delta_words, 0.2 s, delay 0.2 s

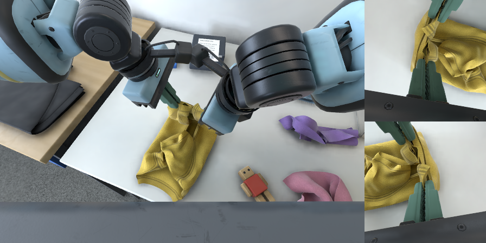R 57 331 226, -21 91 35, 47 -22 85, 3. L -20 329 256, 41 91 8, -33 23 -92, 3. Base. Head 0 58. Camera 1254, 0 85 52, 100 0 0

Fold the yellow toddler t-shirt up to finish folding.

R left 18 down 17 near 37 ccw 1 close 1 L left 19 down 17 near 37 tipaway 0 close 1 B500500500
